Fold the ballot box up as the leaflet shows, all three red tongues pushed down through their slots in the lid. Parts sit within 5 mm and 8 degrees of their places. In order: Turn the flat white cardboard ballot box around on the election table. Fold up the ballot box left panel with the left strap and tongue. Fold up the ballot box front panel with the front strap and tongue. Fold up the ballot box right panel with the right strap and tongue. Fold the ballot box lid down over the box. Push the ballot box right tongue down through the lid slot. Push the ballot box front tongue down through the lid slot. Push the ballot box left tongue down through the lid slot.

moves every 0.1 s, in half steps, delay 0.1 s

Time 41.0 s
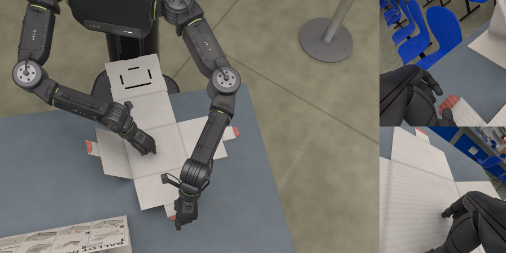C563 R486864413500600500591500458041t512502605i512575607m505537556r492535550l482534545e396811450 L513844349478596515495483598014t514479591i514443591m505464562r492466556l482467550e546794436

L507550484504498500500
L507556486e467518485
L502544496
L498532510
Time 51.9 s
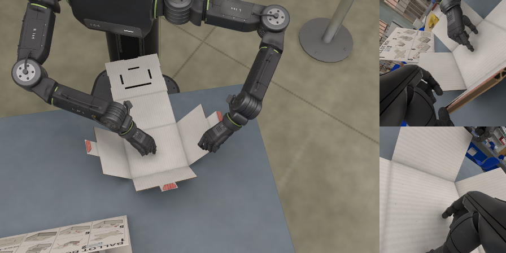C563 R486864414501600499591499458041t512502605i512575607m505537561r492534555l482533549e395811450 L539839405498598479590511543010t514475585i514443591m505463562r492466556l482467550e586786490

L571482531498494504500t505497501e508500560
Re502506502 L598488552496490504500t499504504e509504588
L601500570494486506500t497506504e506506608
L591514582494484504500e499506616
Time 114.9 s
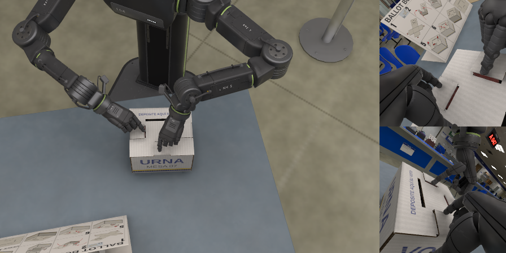C563 R476831418530595493584470455051t512496604i512583605m505537563r492533555l482533550e393807484 L503827406496599510542492591052t513505605i512417605m506463562r492466555l482467550e584783454

hold
R500508502
hold
R500504500i501499501
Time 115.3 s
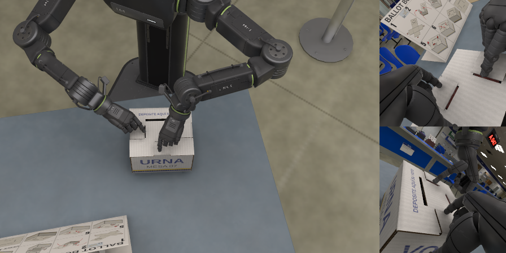C563 R476832418530595492584470455052t512496604i512584605m505537563r492533555l482533550e393808484 L504827407496599510542492591052t512505605i512417605m506463562r492466555l482467550e584783454

hold
hold
hold
R492472504t500497500i501501500 L508474506t500503500i501501501
R480442505 L520444511
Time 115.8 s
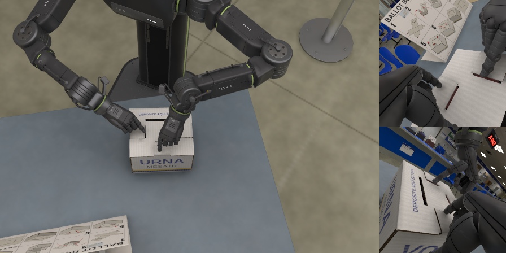C563 R476832418531595492584469455052t512496604i512584605m505537563r492533555l482533550e393808484 L503827407496599510542492591052t512505605i512417605m506463562r492466555l482467550e584783454

R455424512i501502500e468458509 L543426518i501500500
R431428521e455462520 L565428529i500497499
R415436525e447470532 L581436535
R411444523i499502499 L583446533
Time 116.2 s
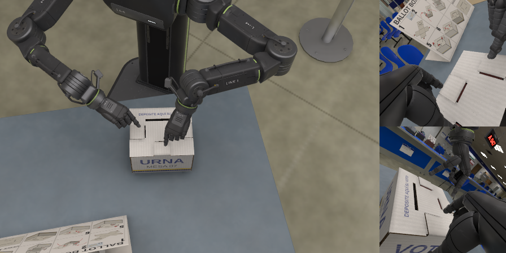C563 R468821420530595493584470455055t512493604i513584605m505537563r492533555l482533550e386802487 L511817409497599511542491590054t512507604i513418606m506463562r492466555l482467550e591781462

R435462516 L559462522i499496499
hold
R488494504 L510492504
Ri500503499
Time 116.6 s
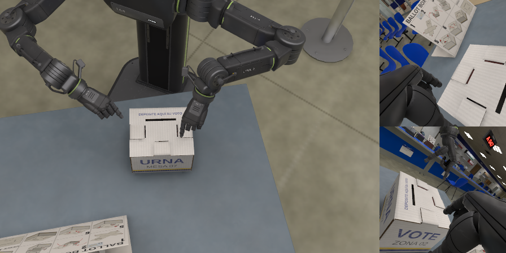C563 R459815422530595493584470455054t512493604i512583606m505537563r492533555l482533550e381800491 L521811413497599511542491590056t512507604i513414605m506463562r492466555l482467550e595782467

hold
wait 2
L500498504
L500498506
L500496508
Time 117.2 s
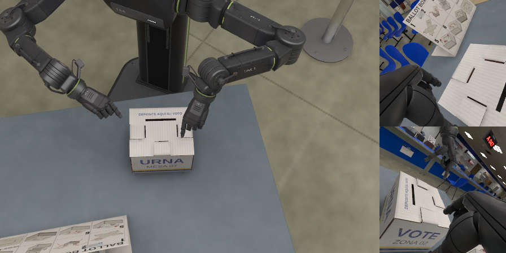C563 R458815422530595493584470455055t512493604i513583606m505537563r492533555l482533550e381800491 L521811413497599512542490590056t512507604i512414605m506463562r492466555l482467550e595782467

hold
hold
hold
hold
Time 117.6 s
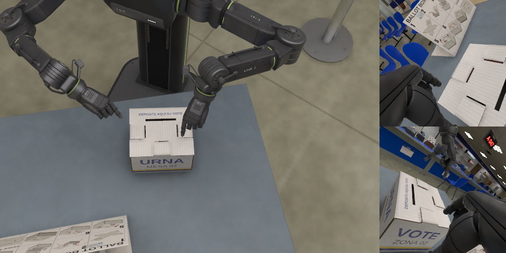C563 R458815422530595493584470455055t512493604i513583606m505537563r492533555l482533550e381800491 L521810413497599512542491590056t512507604i512414605m506463562r492466555l482467550e595782468

hold
hold
hold
hold
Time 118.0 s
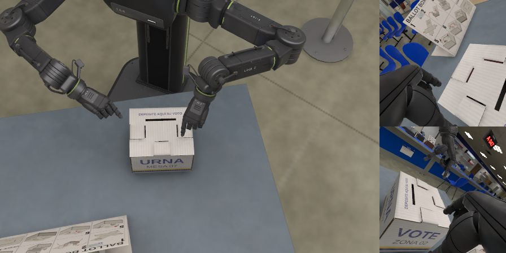C563 R458815422530595493584470455055t512493604i513583606m505537563r492533555l482533550e381800491 L521810413497599512542490590056t512507604i512414605m506463562r492466555l482467550e595782468

hold
hold
hold
hold
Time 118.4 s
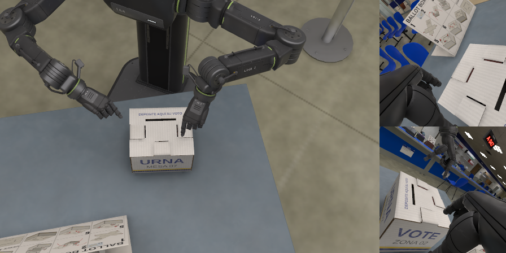C563 R458815422530595493584470455055t512493604i513583606m505537563r492533555l482533550e381800491 L521810413497599512542490590056t512507604i512414605m506463562r492466555l482467550e595782468

done
